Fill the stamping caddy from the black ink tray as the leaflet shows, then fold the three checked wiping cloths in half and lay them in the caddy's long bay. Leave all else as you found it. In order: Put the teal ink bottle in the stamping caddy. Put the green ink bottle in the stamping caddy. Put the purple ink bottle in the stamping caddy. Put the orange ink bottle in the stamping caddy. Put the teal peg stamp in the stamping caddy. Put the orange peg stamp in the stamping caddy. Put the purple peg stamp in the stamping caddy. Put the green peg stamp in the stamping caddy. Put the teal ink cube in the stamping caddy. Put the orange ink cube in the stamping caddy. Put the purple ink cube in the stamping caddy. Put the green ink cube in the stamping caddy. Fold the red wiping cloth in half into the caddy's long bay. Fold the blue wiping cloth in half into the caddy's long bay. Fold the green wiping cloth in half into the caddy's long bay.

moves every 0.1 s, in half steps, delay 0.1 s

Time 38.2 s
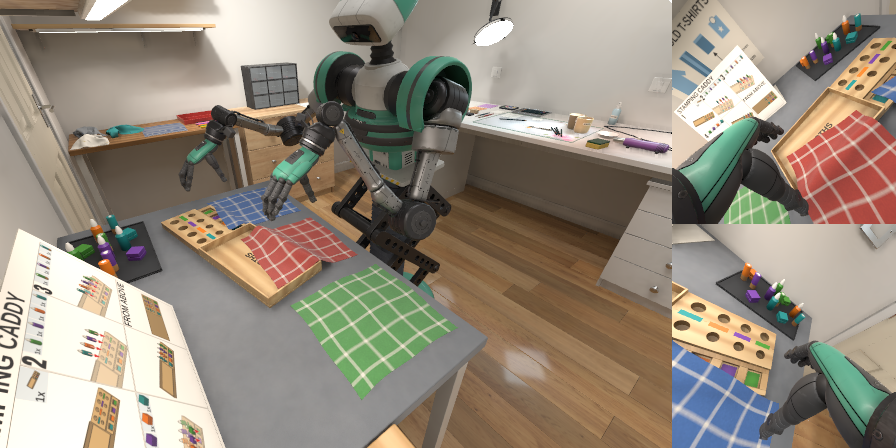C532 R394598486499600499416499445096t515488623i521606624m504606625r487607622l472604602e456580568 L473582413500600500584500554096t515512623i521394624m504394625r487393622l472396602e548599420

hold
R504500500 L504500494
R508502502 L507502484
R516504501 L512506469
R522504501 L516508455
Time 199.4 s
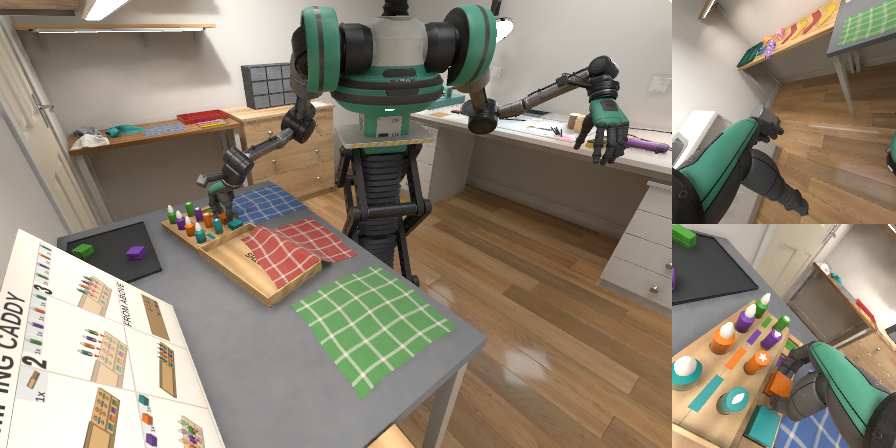C532 R413615459499600500422499563029t515524624i523569625m506568626r490542556l478542551e469563521 L673569455500600500518500598096t515512623i521394624m504394625r487393622l472396602e631561530

R500502500e484490505
R500502500e490494505
hold
hold
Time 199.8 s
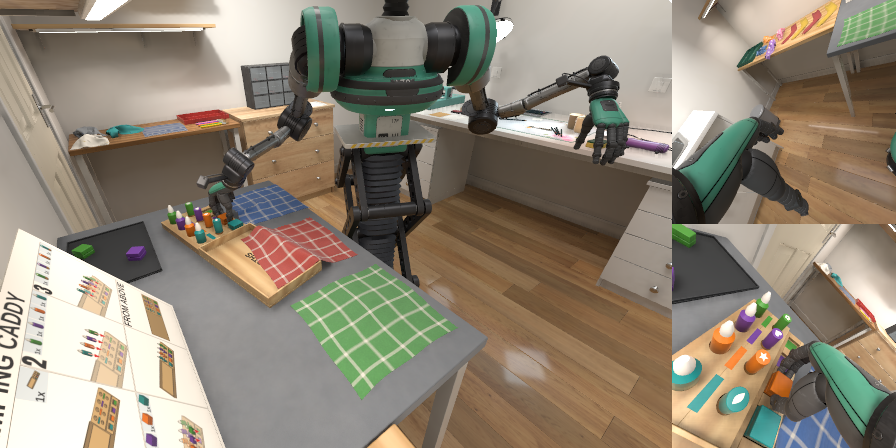C532 R413616459499600500422499563029t515524624i523569625m506568626r490542556l478542551e466562523 L673569455500600500518500598096t515512623i521394624m504394625r487393622l472396602e631561530

hold
R500500500
R500502500e488492503
R500504500e480486505
Re480486505
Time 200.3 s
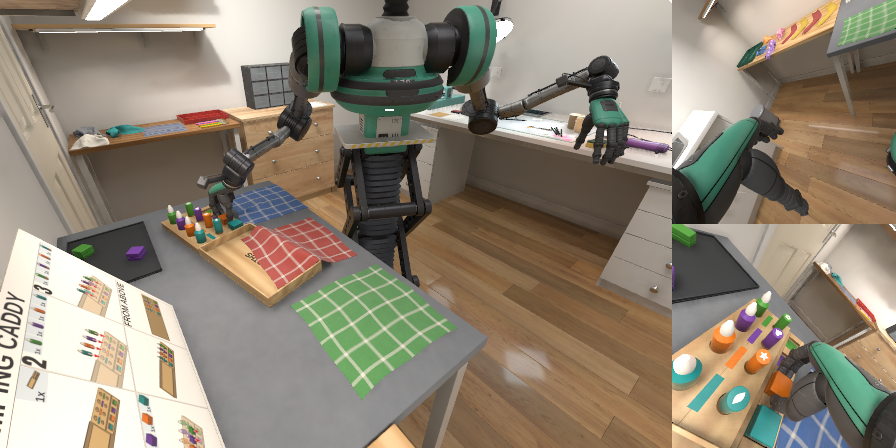C532 R413616459499600500422499563029t515524624i523569625m506568626r490542556l478542551e466561523 L673569455500600500518500598096t515512623i521394624m504394625r487393622l472396602e631561530

R498502500
hold
hold
hold
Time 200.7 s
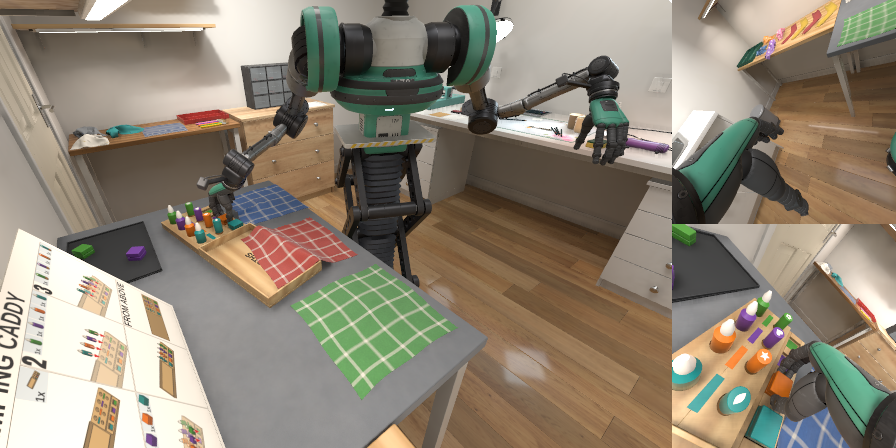C532 R413617459499600500422499563029t515524624i523569625m506568626r490542556l478542551e463559523 L673569455500600500518500598096t515512623i521394624m504394625r487393622l472396602e631561530

Rt500509498i500496499m500495499
Rt500499500i500499500m500499500
Ri500501500m500501500
Rt500499500i500502500m500502500
Rt500499500i500503500m500503500
Rt500498500i500503500m500503500
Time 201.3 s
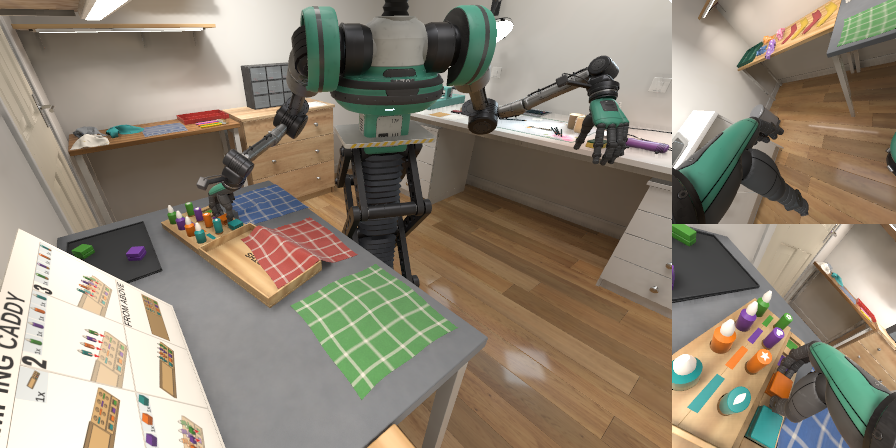C532 R413617459499600500422499563033t515522625i523570625m506570626r490542556l478542551e463559523 L673569455500600500518500598096t515512623i521394624m504394625r487393622l472396602e631561530

hold
Ri500501500m500502500r500500503l500499502
Rr500499504
Ri500499500
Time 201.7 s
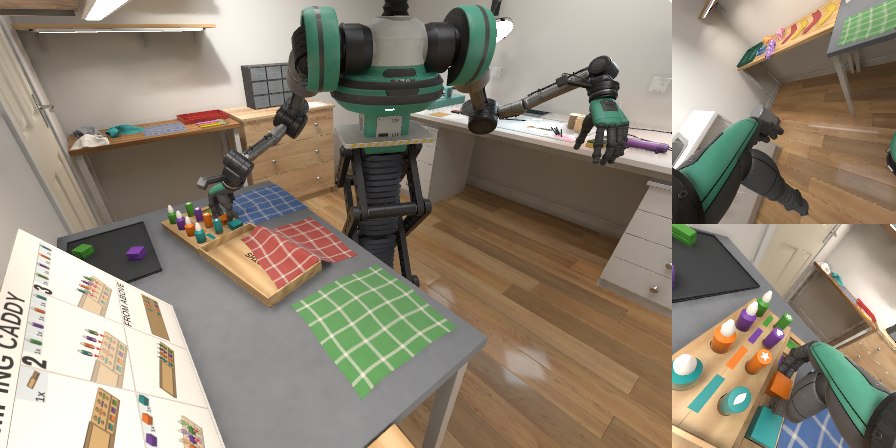C532 R413617459499600500422499563037t515521625i523573625m506573626r490542557l478541552e463559523 L673569455500600500518500598096t515512623i521394624m504394625r487393622l472396602e631561530

Rl500500502
Rr500500502
hold
R500496500r500499501l500500501
R500488500r500499501
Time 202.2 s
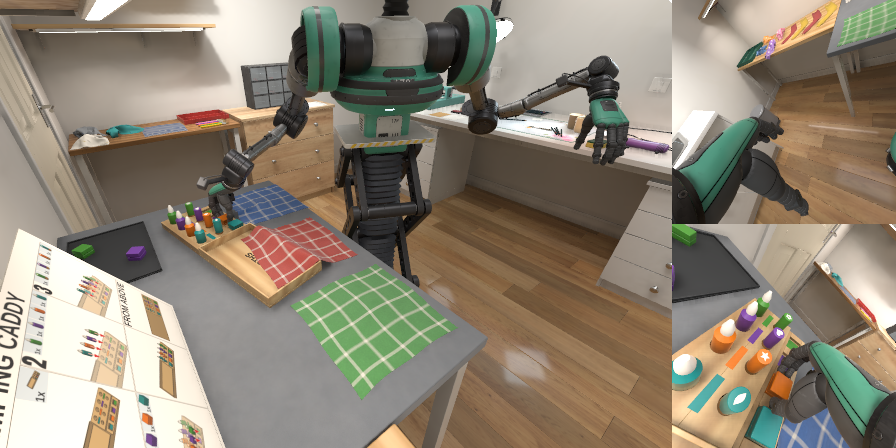C532 R413616459499600500422499563037t515520625i523572625m506573626r490541561l478541555e463559523 L673569455500600500518500598096t515512623i521394624m504394625r487393622l472396602e631561530

R500480500m500500499r500499502l501499502
R502476500i500501500l501499503
R500468500r500500502l501499503
R500458500r500500502
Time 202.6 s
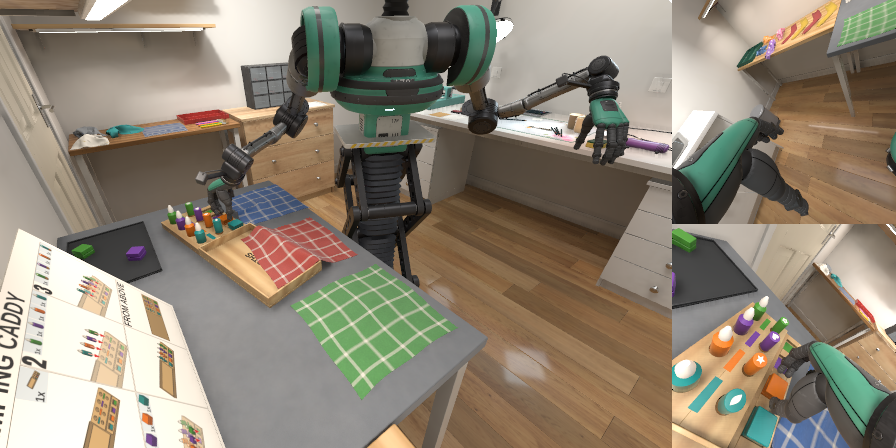C532 R413612459499600500422499563037t515520625i523572625m506573625r490540563l479540557e463559524 L673569455500600500518500598096t515512623i521394624m504394625r487393622l472396602e631561530

R500448498r500500502l500500502e488492503
R500440498r500500502e486492503
R490442493500496500500l500500501e480492497
R475454477500490500500
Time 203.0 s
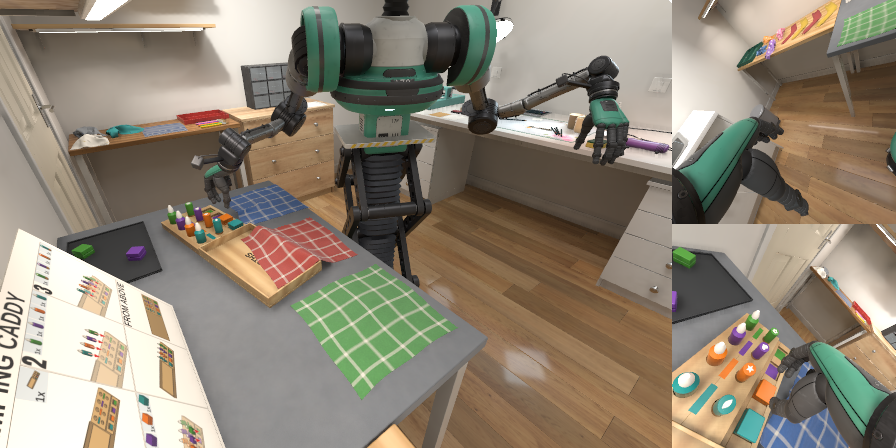C532 R413601459499600500422499562038t515520625i523573625m506573625r490540566l479540559e461558525 L673569455500600500518500598096t515512623i521394624m504394625r487393622l472396602e631561530

R454474461500480500500t500501500
R435490444502472500500
R424498434502468500500e440490461
R420498430500466500500e440486459
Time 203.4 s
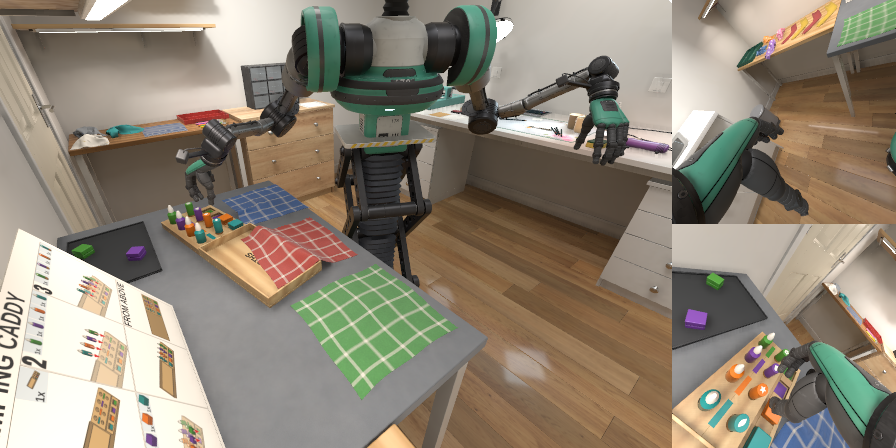C532 R401597448499600500412499547037t515521625i523573625m506573625r490540566l479539560e450556518 L673569455500600500518500598096t515512623i521394624m504394625r487393622l472396602e631561530

R418500430498464500500e444484459
R416500429498462498500e448484457
R418504428500464500500e451482455
R420514432500466500500e457482454
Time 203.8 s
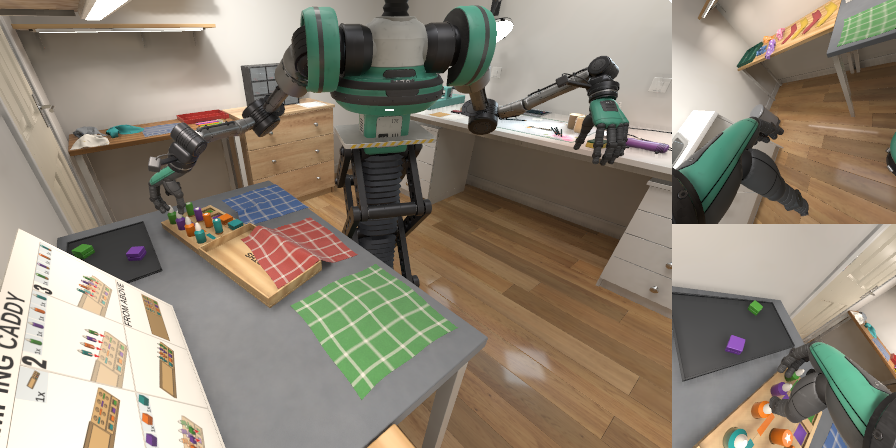C532 R386596435500600500403500526037t515521625i523573625m506573625r490540566l479539560e441554511 L673569455500600500518500598096t515512623i521394624m504394625r487393622l472396602e631561530

R426528438498468500500e465486456
R437536445498472500500e472490460
R447536455498476502500
R458530464498480502500
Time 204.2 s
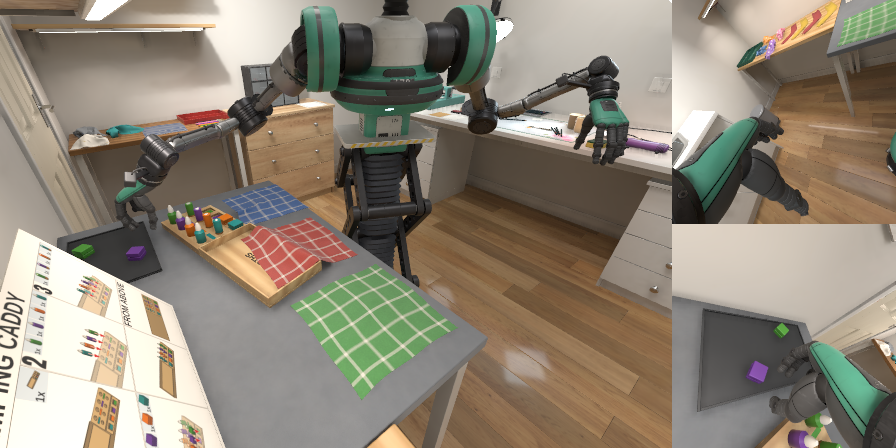C532 R371602423501600501400501505037t515521625i523573625m506573625r490540566l479539560e433551501 L673569455500600500518500598096t515512623i521394624m504394625r487393622l472396602e631561530

R468522474498486502500
R479516481500490500500
R487512489500494500500
hold
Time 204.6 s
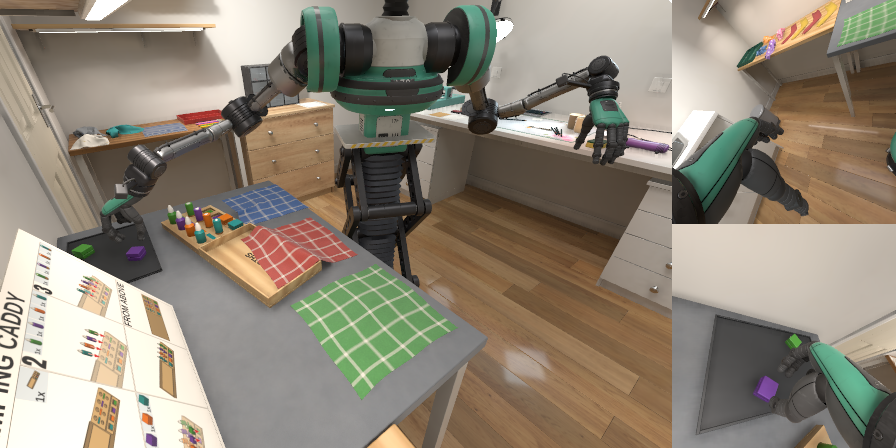C532 R365606418500600501400500495037t515521625i523573625m506573625r490540566l479539560e430550496 L673569455500600500518500598096t515512623i521394624m504394625r487393622l472396602e631561530

hold
hold
R502508500t500497500i500503500m500502500
R504518500t500493500i500506500m500506500
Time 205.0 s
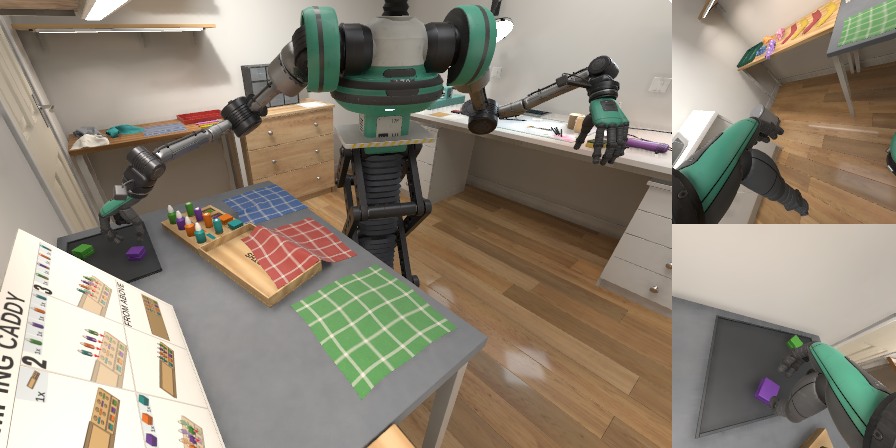C532 R365607417500600500400500495037t515521625i523573625m506573625r490540566l479539560e430550495 L673569455500600500518500598096t515512623i521394624m504394625r487393622l472396602e631561530

R504524500
R502526500
R502526500
R502526500
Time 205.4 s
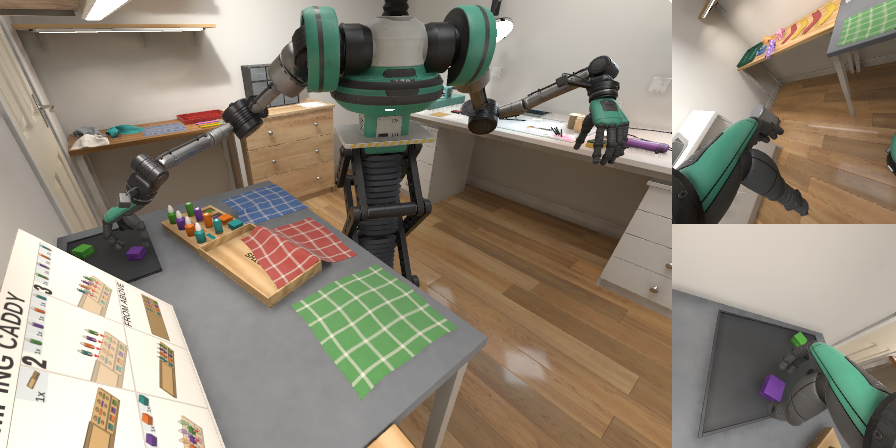C532 R365612417500600500400500495049t515515625i523579625m506579625r490540566l479539560e430551494 L673569455500600500518500598096t515512623i521394624m504394625r487393622l472396602e631561530

R500522500
R500518500
R500510500
R500504500
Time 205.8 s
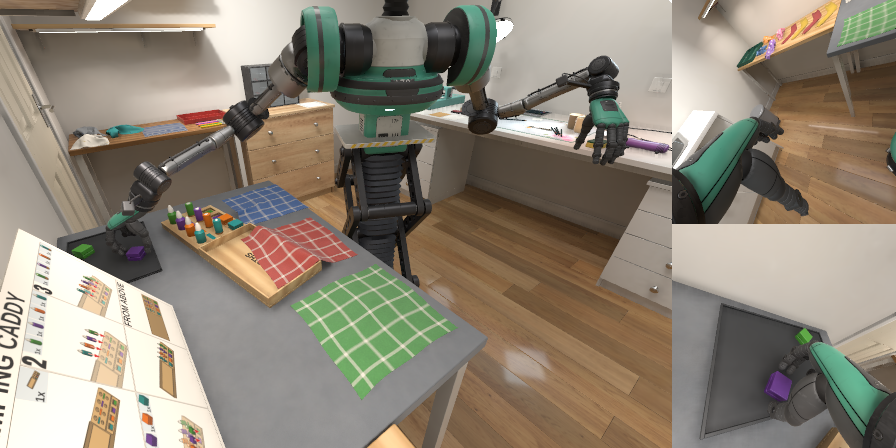C532 R365616417500600500400500495049t515514625i523579625m506579625r490540566l479539560e431552493 L673569454500600500518500598096t515512623i521394624m504394625r487393622l472396602e631561530

hold
hold
Rt500507500i500495500m500495500
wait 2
Rt500505500i500496500m500495500
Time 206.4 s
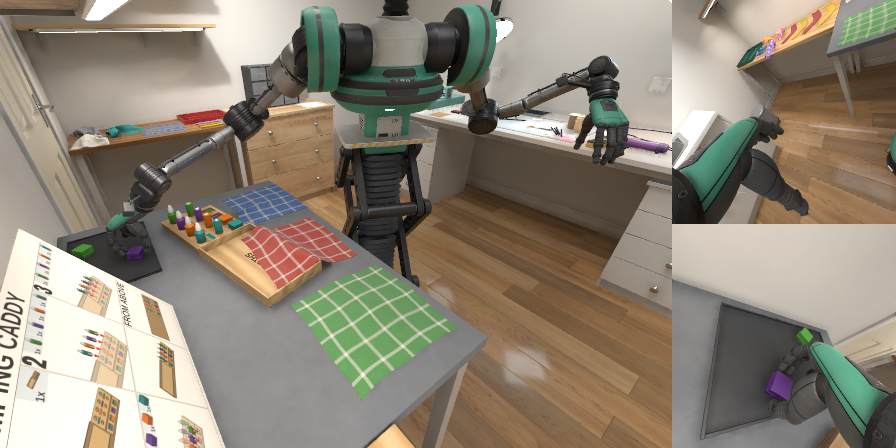C532 R365617417500600500400500495041t515519625i523575625m506576625r490540566l479539560e431553493 L673569455500600500518500598096t515512623i521394624m504394625r487393622l472396602e631561530

Rt500504500i500496500
Rt500504500i500496500m500495500
Rt500505500i500496500m500495500
Rt500500499i500498500m501500500
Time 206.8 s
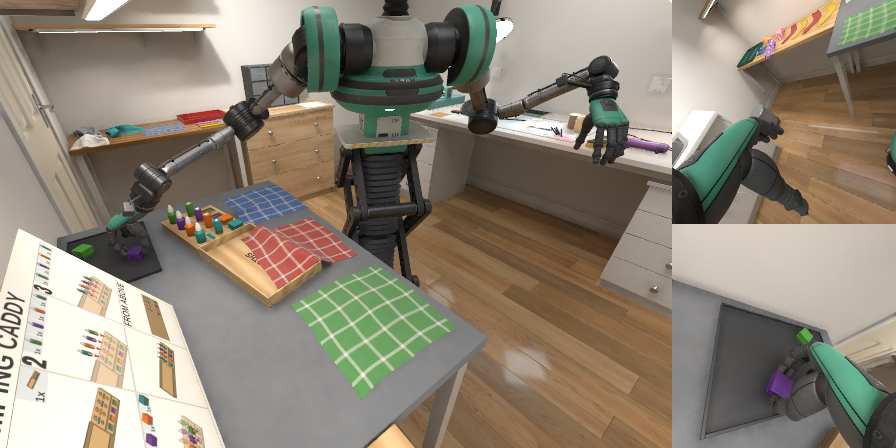C532 R365617417500600500400500495032t515524625i523571625m506571625r490540566l479539560e431553493 L673569455500600500518500598096t515512623i521394624m504394625r487393622l472396602e631561530

Rt500507498i500498499m500498499r500500499l500500499
Rt501513497i500495499m500495498r500500497l500500497
Rt502519495i499493498m499492497l501500497
Rt502517496r500500497
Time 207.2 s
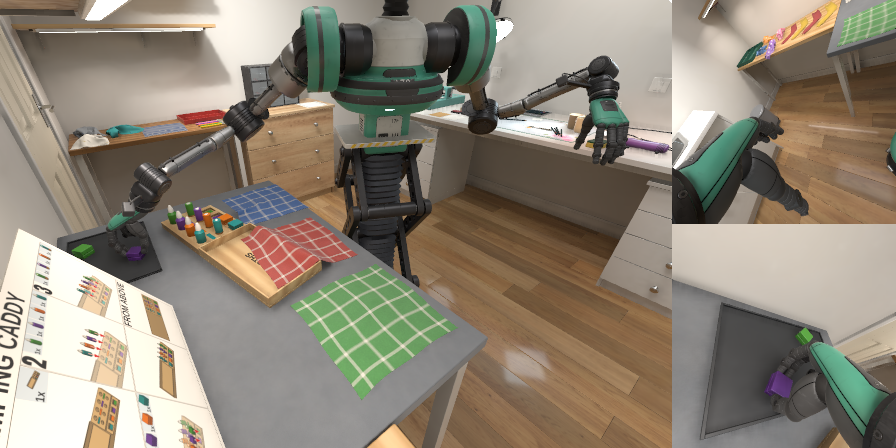C532 R365617417500600500400500495030t515525624i524570625m507570625r490540564l479539558e431553493 L673569455500600500518500598096t515512623i521394624m504394625r487393622l472396602e631561530

Ri499491498m499491497r500500497l501501498
R500494500l500500498
R500484500t501516496r500500497l500500498
R502468502m500492498r500500497l500500498e493488512
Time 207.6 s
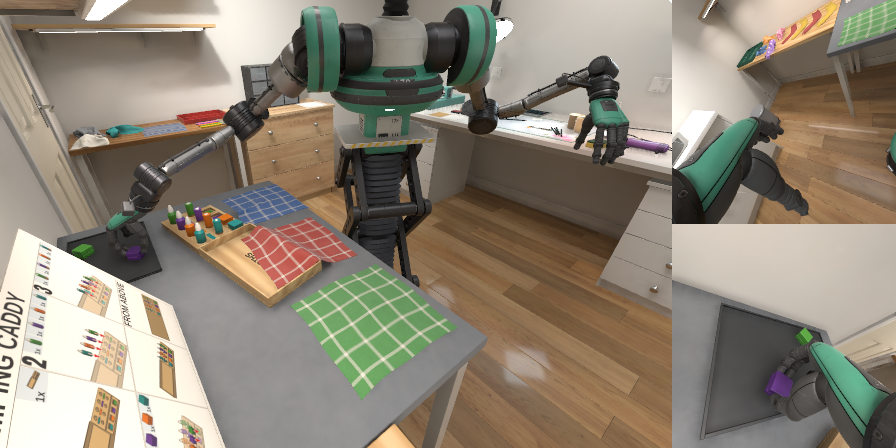C532 R365615417500600500400500495029t515526624i524570625m506570625r490540561l479540555e431552493 L673569454500600500518500598096t515512623i521394624m504394625r487393622l472396602e631561530

R504454508e493484520
R515446519r500501497l500501498e500486534
R530446538
R541444558
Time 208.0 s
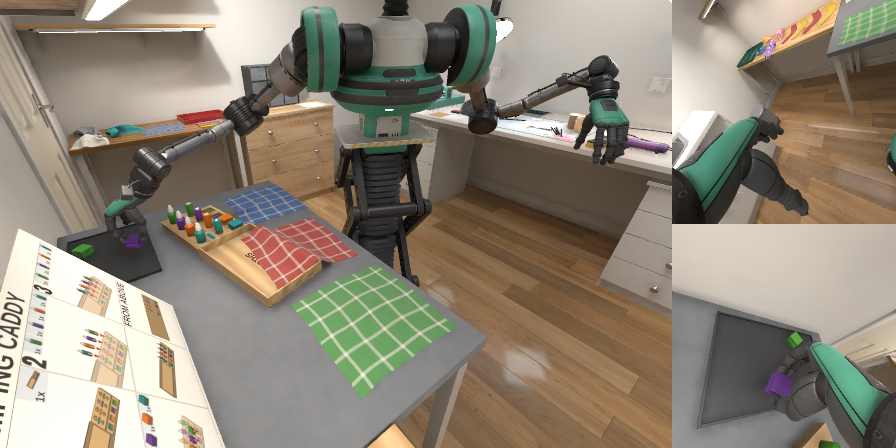C532 R369605421500600500400500495029t515526624i524570625m506570625r490541557l479541552e431550500 L673569454500600500518500598096t515512623i521394624m504394625r487393622l472396602e631561530

R548440567500502500500r499501499l500501499
R548450567500510500500
R543472560500524500500
R539490550500536498500r500502499l500500499e523508523
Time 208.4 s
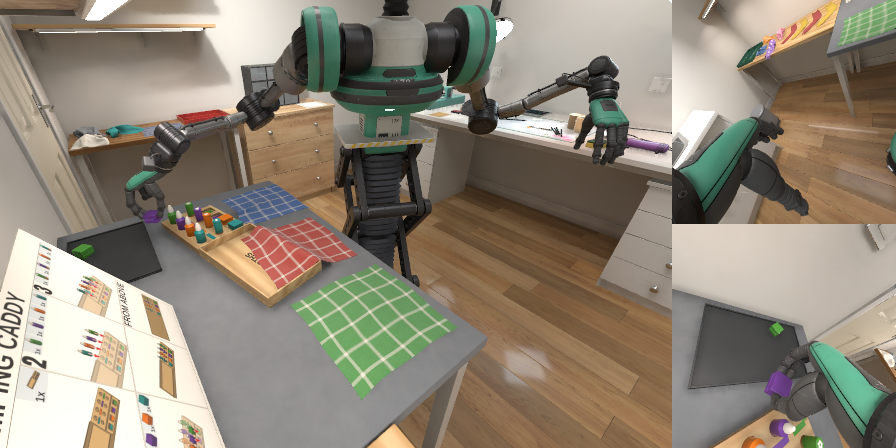C532 R377596433499600499400499499029t515526624i524570625m506570625r490542557l478542552e437549512 L673569455500600500518500598096t515512623i521394624m504394625r487393622l472396602e631561530

R535498544502540498500
R533502544502540500500
R532502542500542500500
R535502544500542500500
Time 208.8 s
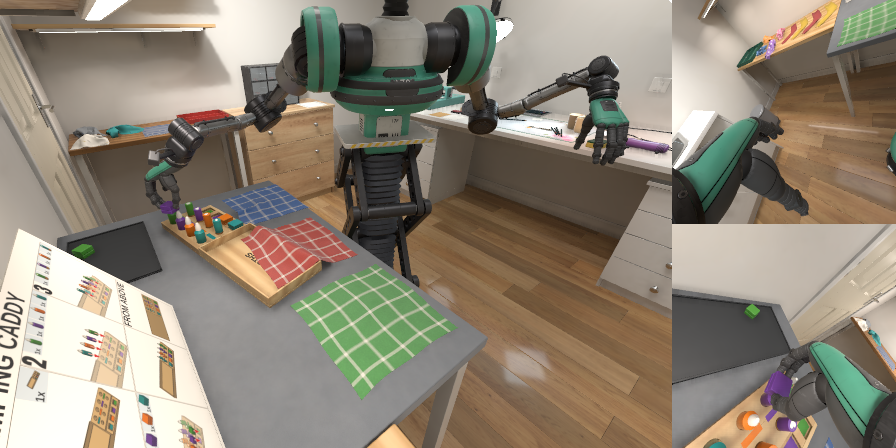C532 R384595443499600500404499527029t515526624i524570625m506570625r490543556l478541551e442551516 L673569454500600500518500598096t515512623i521394624m504394625r487393622l472396602e631561530

R535500544502540500500
R532500542502540500500
R532502542500540498500e520514503
R539508550500536498500
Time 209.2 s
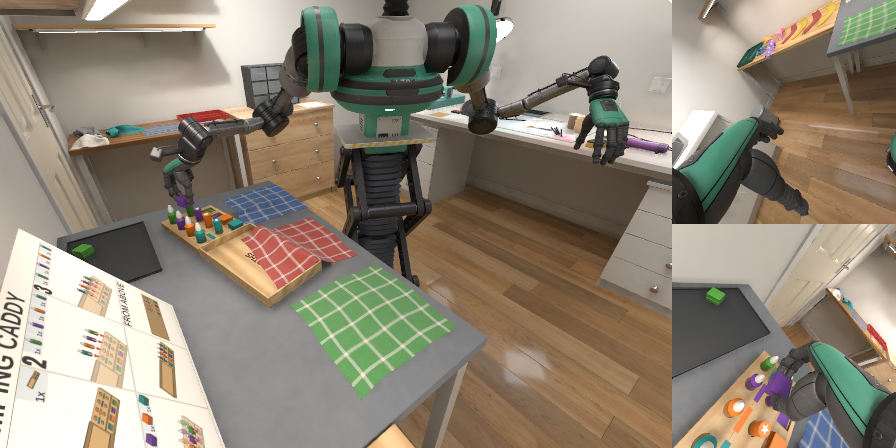C532 R391595452499600500415499553029t515526624i524570625m506570625r490543556l478541551e448556517 L673569455500600500518500598096t515512623i521394624m504394625r487393622l472396602e631561530

R548514561500524500500
R550528565502512500500
R541542558
R526552537
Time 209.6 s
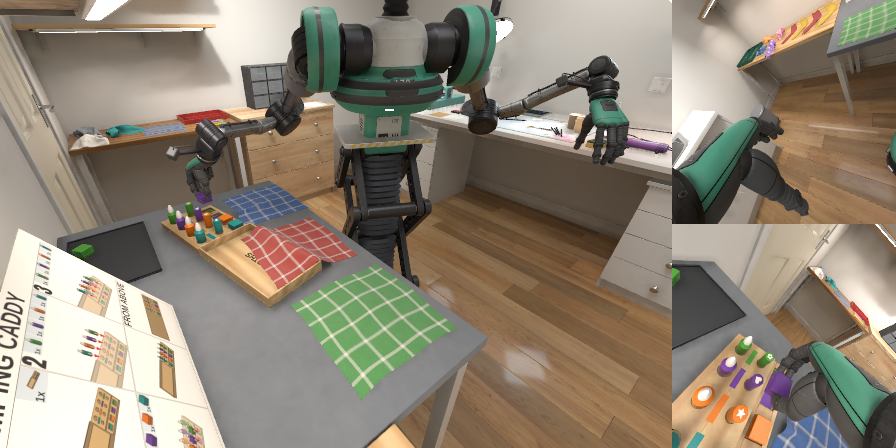C532 R401599464499600500424500565029t515526624i524570625m506570625r490543556l478541551e457557523 L673569455500600500518500598096t515512623i521394624m504394625r487393622l472396602e631561530

R513556517e523498513
R504550506e508500504
R500538502
R500528500
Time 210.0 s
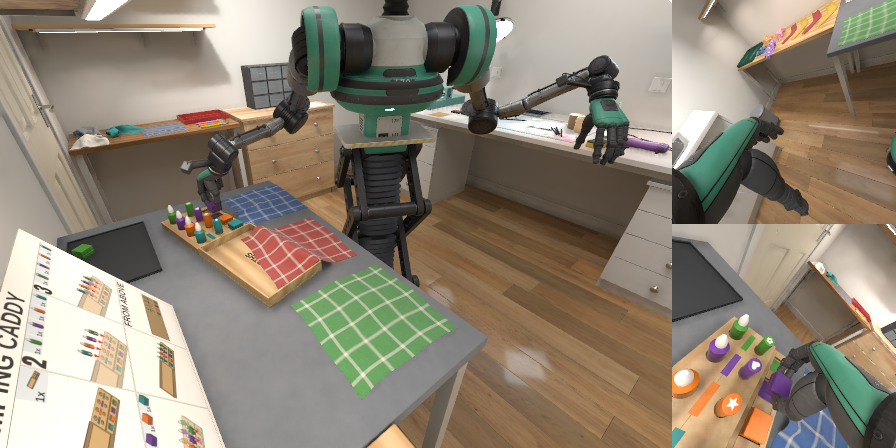C532 R403610468500600500424500565029t515526624i524570625m506570625r490543556l478541551e463556527 L673569454500600500518500598096t515512623i521394624m504394625r487393622l472396602e631561530

R500520500500502500500
R502512500
R500506500
hold
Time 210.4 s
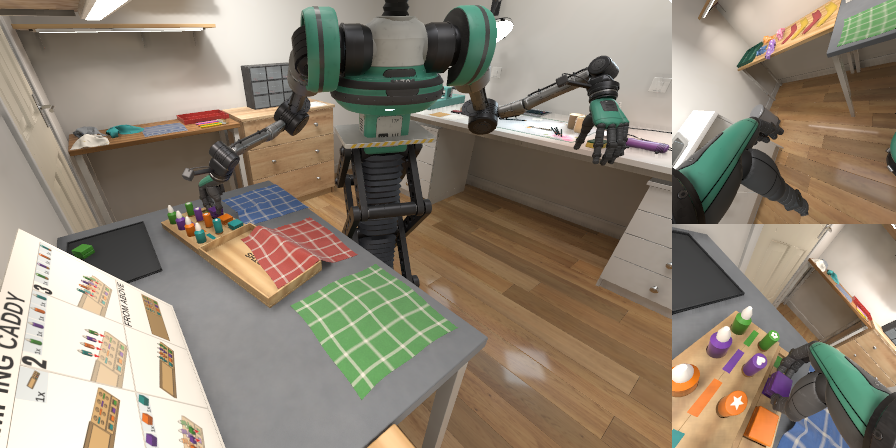C532 R403614468500600500425500566029t515526624i524570625m506570625r490543556l478541551e464557526 L673569455500600500518500598096t515512623i521394624m504394625r487393622l472396602e631561530

hold
hold
R500500500500498500500
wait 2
R500502500500498500500
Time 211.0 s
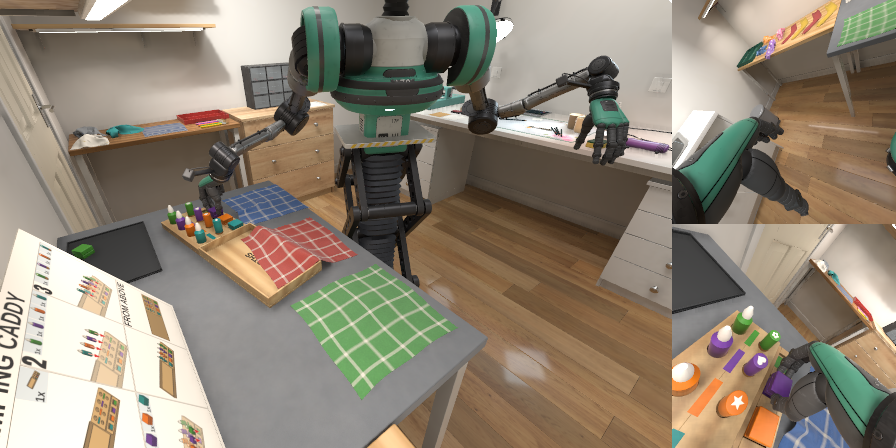C532 R403614468500600500424500565029t515526624i524570625m506570625r490543556l478541551e464557526 L673569455500600500518500598096t515512623i521394624m504394625r487393622l472396602e631561530

hold
hold
hold
R502502500
hold
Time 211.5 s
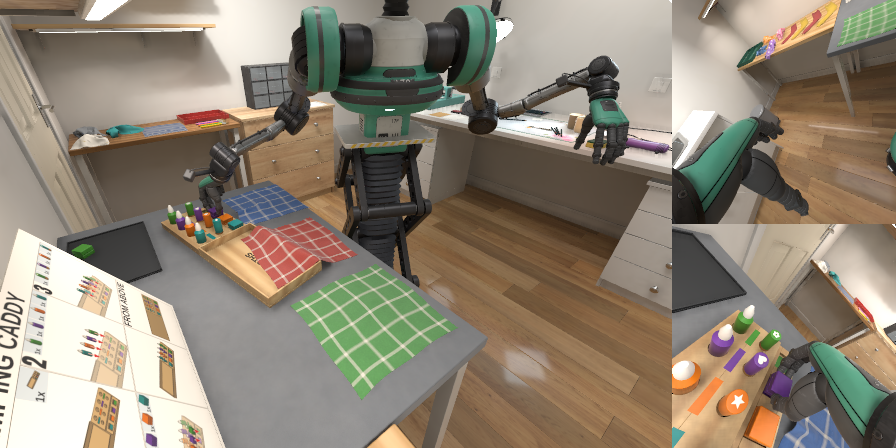C532 R403615468500600500424500565029t515526624i524570625m506570625r490543556l478541551e464557526 L673569455500600500518500598096t515512623i521394624m504394625r487393622l472396602e631561530

R502504500
R500504500
R500504500
R500504500
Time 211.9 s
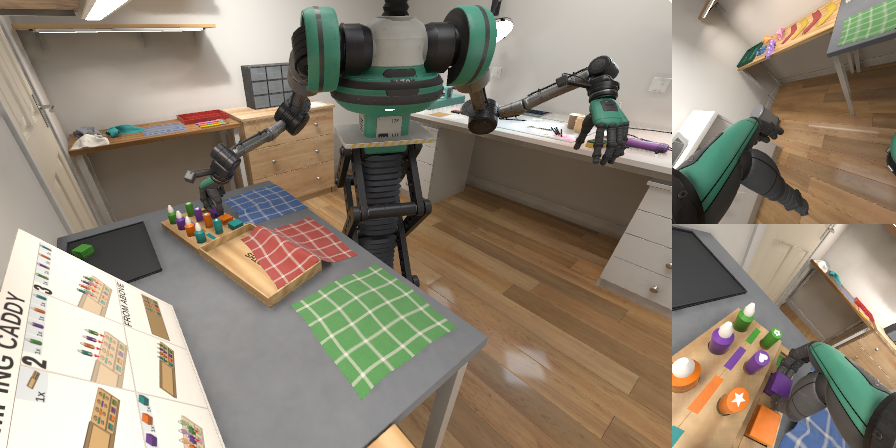C532 R403616468500600500424500565029t515526624i524570625m506570625r490543556l478541551e464557526 L673569455500600500518500598096t515512623i521394624m504394625r487393622l472396602e631561530

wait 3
R500500500
R500502500
R500504500
hold
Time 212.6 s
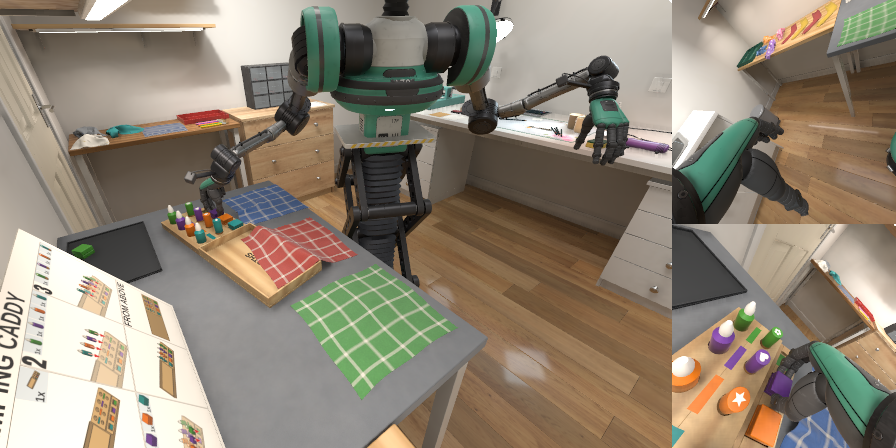C532 R403616468500600500424500565029t515526624i524570625m506570625r490543556l478541551e464557526 L673569455500600500518500598096t515512623i521394624m504394625r487393622l472396602e631561530

R500502500
hold
hold
Rt501512498i499494499m500493498
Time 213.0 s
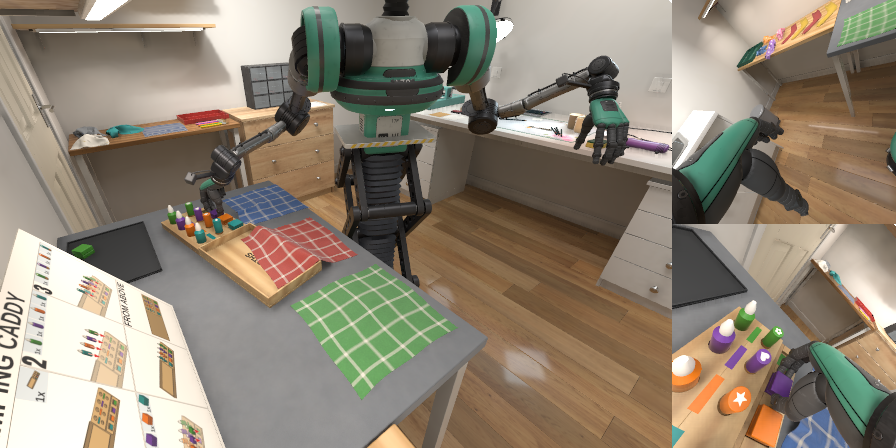C532 R403617468500600500424500565030t515525624i524570625m506570625r490543556l478541551e464558526 L673569455500600500518500598096t515512623i521394624m504394625r487393622l472396602e631561530

Rt500504499i500498499m500498499
Rt500499500i500501500m500501500
Rt500499500i500501500
Rt500498500i500502500m500502500
Ri500502500m500502500
hold
Rt500498500r500499501l500499501
Ri500499500r500499502
hold
Rr500499502l501500502
hold
Rr500500502
R500498500r500500501l500500501
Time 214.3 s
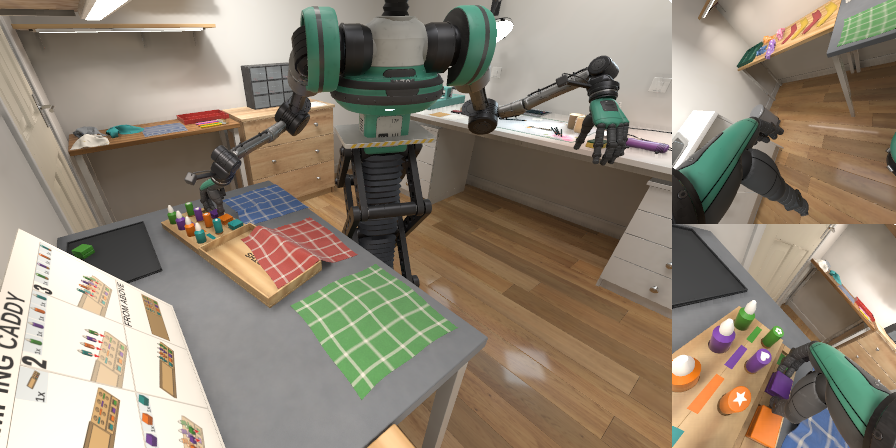C532 R403617468500600500424500565036t515521624i524572625m506573625r490542559l478541553e464558526 L673569455500600500518500598096t515512623i521394624m504394625r487393622l472396602e631561530

R500490498
R500482498r500500501l500499501
R500476500r500500502l500500501
R500472500l500500502
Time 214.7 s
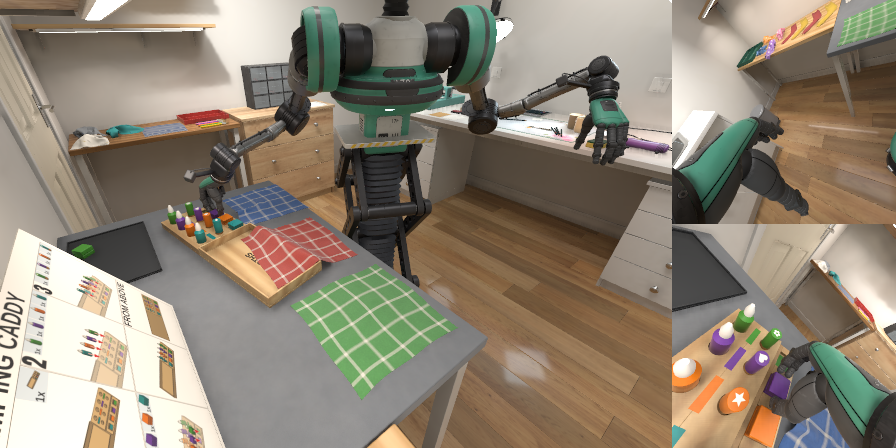C532 R403614467500600500424500565036t515521624i524572625m506573625r490542560l478540554e464557526 L673569455500600500518500598096t515512623i521394624m504394625r487393622l472396602e631561530

R500464500i500501500r500498503e490490507
R500452500r500498503l500500502
R498440500r500499503
R496438496r500500502l500500502
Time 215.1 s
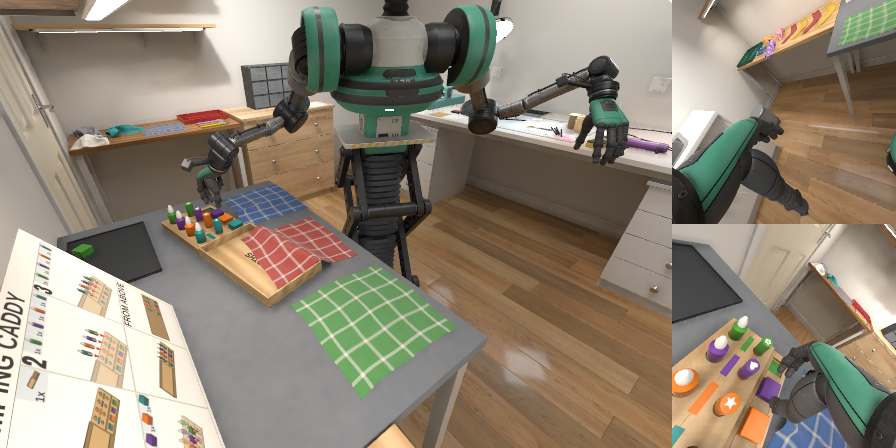C532 R404606468500600500424500565037t515521624i524573625m506573625r490540563l478540556e463556528 L673569455500600500518500598096t515512623i521394624m504394625r487393622l472396602e631561530

R477450485500496500500r500500502
R456466472500492500500e459496480
R432484460498488500500l501499502e446496467
R417496451496486500500e442498459
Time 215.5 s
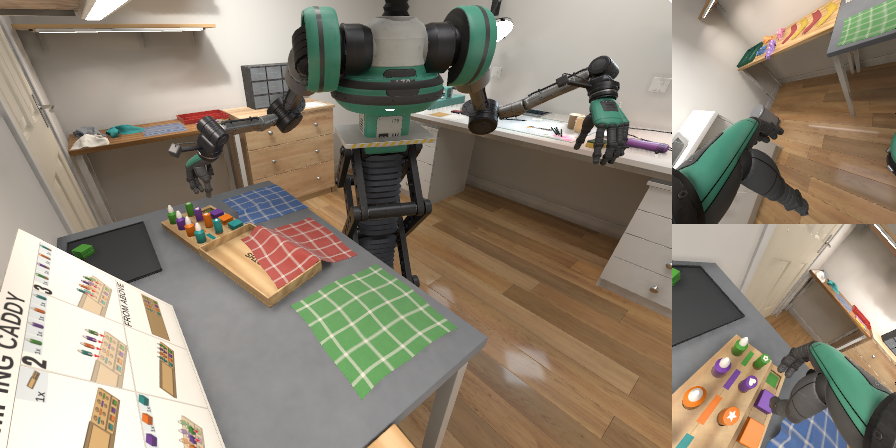C532 R398597464500600500421500562037t515521624i524573625m506573625r490540566l478540558e458555526 L674569455500600500518500598096t515512623i521394624m504394625r487393622l472396602e631561530

R409500445496486502500e439498451
R405500443496486502500e441496447
R405498441496484502500e443492445
R405500443496484504500e447488445
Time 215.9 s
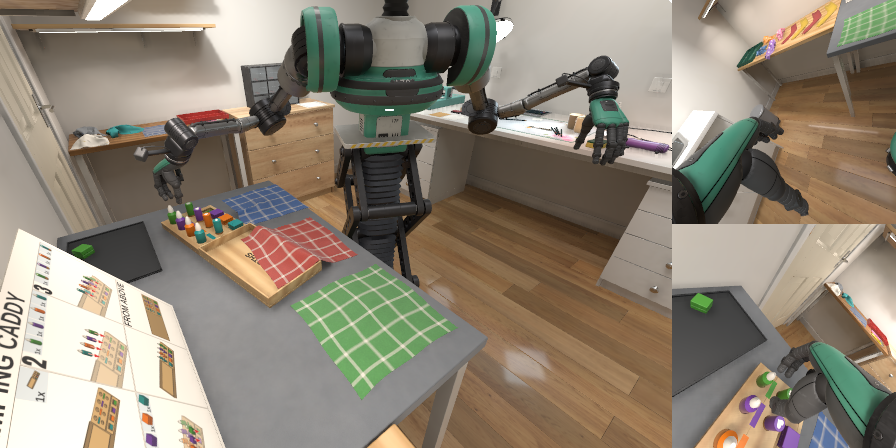C532 R376596451499600497415501552037t515521624i524573625m506573625r490540566l479539560e442554513 L673569455500600500518500598096t515512623i521394624m504394625r487393622l472396602e631561530

R405500443496484504500e449486443
R405500443496484504500e451482441
R407502443496486502500e454480436
R407506443494486502500e456476430
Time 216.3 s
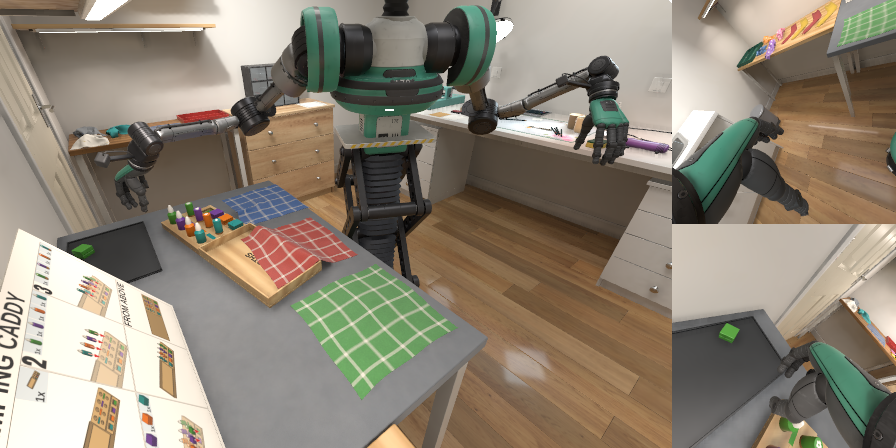C532 R356597439499600495410501543037t515521624i524573625m506573625r490540566l479539560e432550500 L673569455500600500518500598096t515512623i521394624m504394625r487393622l472396602e631561530

R409520443494484504500
R413532447496484504500
R421536452496486504500
R429532456496490504500
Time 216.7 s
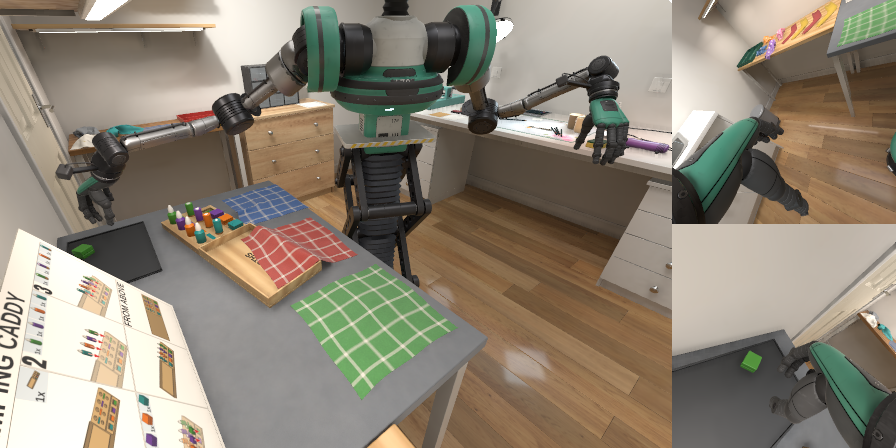C532 R338602428498600492406501533037t515521624i524573625m506573625r490540566l479539560e424545484 L673569455500600500518500598096t515512623i521394624m504394625r487393622l472396602e631561530

R442528465498492502500
R454522473498492502500
R467516480498494504500
R479510487498496504500
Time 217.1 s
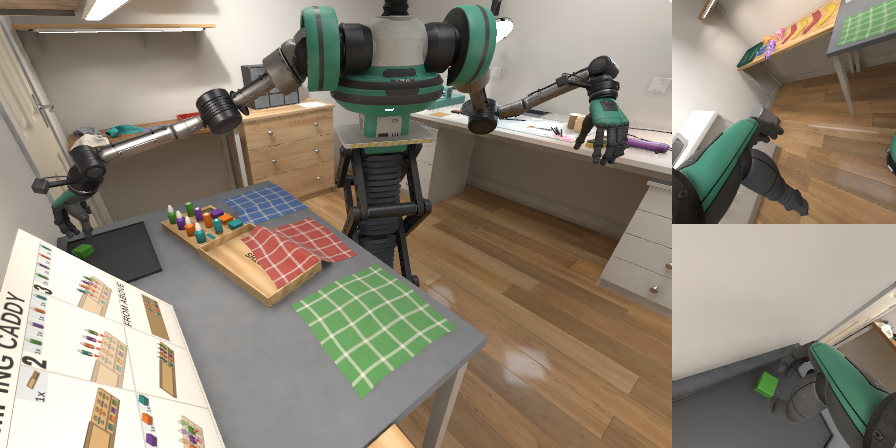C532 R328606422498599490404501528037t515521624i524573625m506573625r490540566l479539560e422540467 L673569454500600500518500598096t515512623i521394624m504394625r487393622l472396602e631561530

R490506495
R496502498
hold
hold
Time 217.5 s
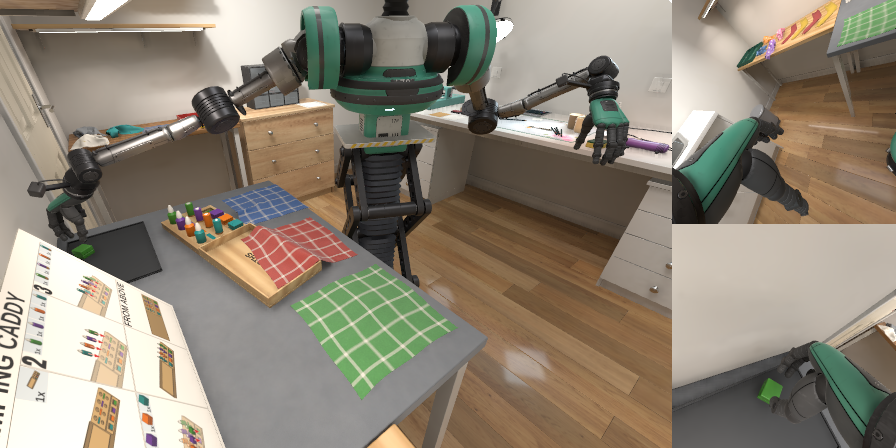C532 R326607421497599490404500527037t515521624i524573625m506573625r490540566l479539560e422539464 L673569455500600500518500598096t515512623i521394624m504394625r487393622l472396602e631561530

R500508500t500497500i500503500m500503500
R502518500t500493500i500507500m500506500
R502524500m500506500
R500526500i500504500
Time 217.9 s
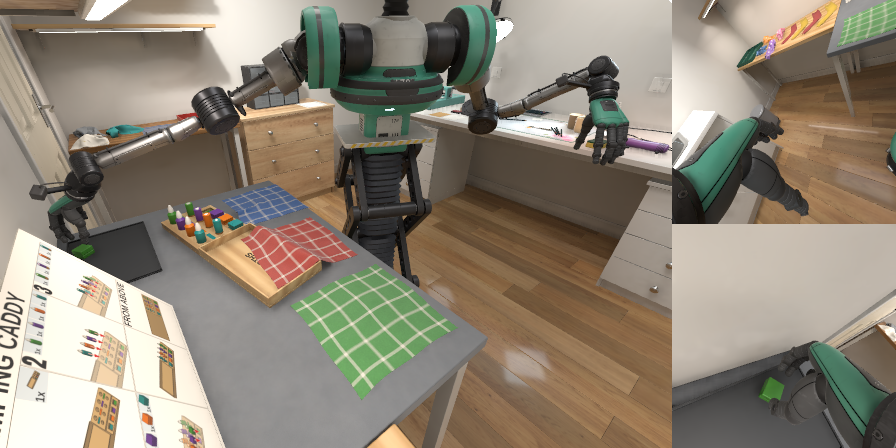C532 R326609421497599490404500527045t515517624i524577625m506577625r490540566l479539560e423539463 L673569455500600500518500598096t515512623i521394624m504394625r487393622l472396602e631561530

R500528498
R504524500e508472433
R504514500e506474456
R500500504500500500500e499488482
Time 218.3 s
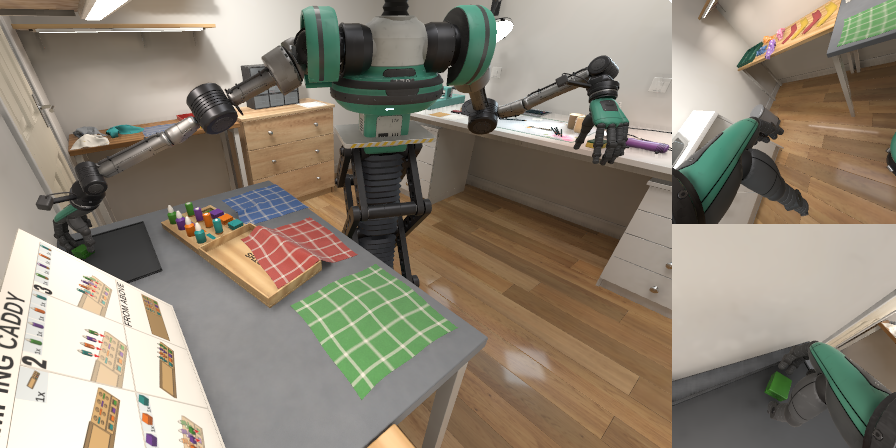C532 R327615421497599490404500527050t515514624i524579625m506579625r490540566l479539560e424535453 L673569455500600500518500598096t515512623i521394624m504394625r487393622l472396602e631561530

Re498500496
hold
R500500500
hold
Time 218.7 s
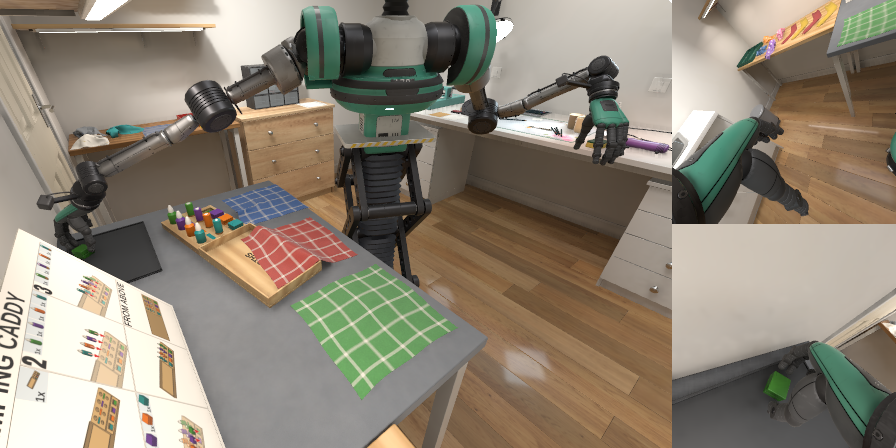C532 R327615422497599489404500527050t515514624i524579625m506579625r490540566l479539560e424534451 L673569455500600500518500598096t515512623i521394624m504394625r487393622l472396602e631561530

Rt500504500i500498500m500497500
Rt500506500i500495500m500495500
Rt500506500m500495500
Rt500505500i500496500m500495500
Rt500504500i500496500m500495500
Rt500504500i500496500m500495500
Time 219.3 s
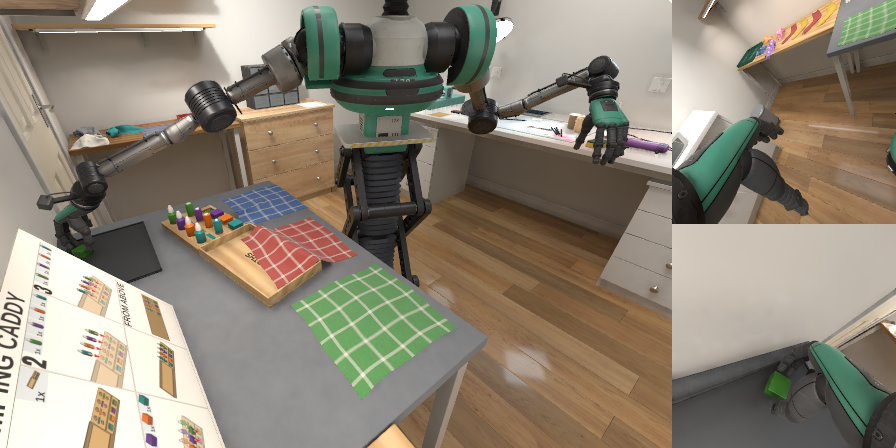C532 R327615422497599489404500527038t515521624i524574625m506573625r490540566l479539560e424534451 L673569455500600500518500598096t515512623i521394624m504394625r487393622l472396602e631561530

Rt500504500i500496500m500495500
Rt500504500i500496500m500495500
Rt500499500i500496500m500500499
Rt500501499i500501500m500499499
